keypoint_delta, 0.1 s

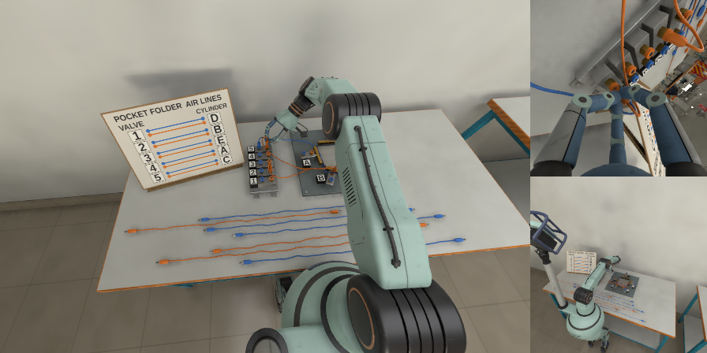R 19 668 558, -61 70 -37, -59 -71 -37, 0, tips 0 -4 142, 10 3 145, -10 2 145. Base. Head -5 60. Camera 1551, 0 86 50, 100 0 0

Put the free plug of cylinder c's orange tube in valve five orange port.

R496498498505504502510511505t500501498i487496491m513495491 B500500500
